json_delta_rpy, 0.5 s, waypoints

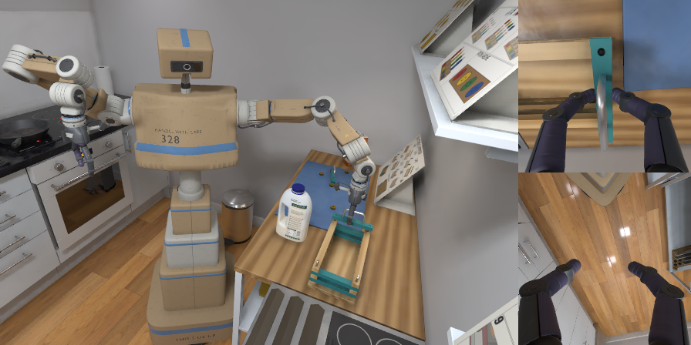R 294 -311 332, 1 0 -100, 80 61 0, 62, tips 0 -40 146, 0 39 147. L 373 623 123, 3 0 -100, -82 57 -2, 15, tips 0 15 145, 0 -16 146. Base. Camera 1212 69 837, -85 18 -50, 16 98 7

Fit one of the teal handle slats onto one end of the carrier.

{"right": {"position": {"x": 0.0, "y": -0.2, "z": -0.1}, "thumb": {"thumb_x": 0.0, "thumb_y": 0.1, "thumb_z": 0.0}, "index": {"index_x": 0.0, "index_y": -0.3, "index_z": 0.0}}, "left": {"position": {"x": -0.6, "y": 0.4, "z": -13.1}, "rotation": {"roll": 0.6, "pitch": -0.1, "yaw": 0.0}, "grip": 0.00, "thumb": {"thumb_x": 0.0, "thumb_y": -30.1, "thumb_z": -17.0}, "index": {"index_x": 0.0, "index_y": 45.1, "index_z": -31.3}}, "base": {"forward": -0.1, "left": 0.1, "turn_left": 0.0}}
